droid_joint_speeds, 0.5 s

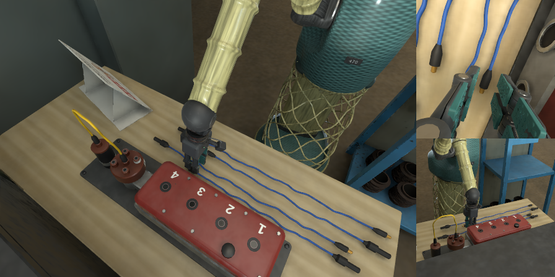R joints 136 14 -9 94 -10 -38 93, 788 -438 916, 5 -6 -100, 98 -19 6, 29. Torso joints 601. Camera 1123 -275 1566, -55 -20 -81, -35 94 1

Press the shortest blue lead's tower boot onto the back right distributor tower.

[-0.14, -0.01, 0.03, -0.05, 0.00, 0.07, 0.09, 0.74, 0.002]
